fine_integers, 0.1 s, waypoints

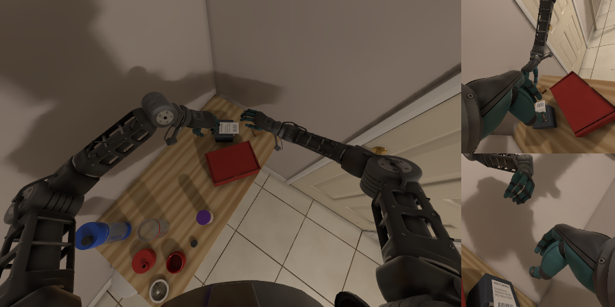R 636 -105 1043, 45 67 -59, 23 55 80, 34, tips 15 23 124, 21 70 125, 4 73 125, -12 71 121. L 527 66 1149, 12 2 -99, -24 97 -1, 29, tips 15 -25 124, 21 -69 125, 4 -70 125, -13 -70 121. Base. Camera 217 -4 1682, 38 -3 -93, -7 -100 0
63621,-10486,104288,5946,24772,12213,3391,1537,2258,12410,2063,7032,12523,431,7266,12520,-1213,7127,12146,52666,6606,114921,-3646,30007,104,2939,1540,-2485,12377,2099,-6898,12516,415,-6952,12496,-1262,-7020,12139,0,0,0

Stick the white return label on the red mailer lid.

66161,-10992,105326,4669,24080,12778,2895,1537,2499,12410,2064,6840,12523,430,6934,12518,-1214,6840,12148,52649,6618,114871,-3630,30123,-1,3043,1549,-2396,12386,2111,-6924,12514,411,-6980,12498,-1266,-7046,12144,24,36,-1
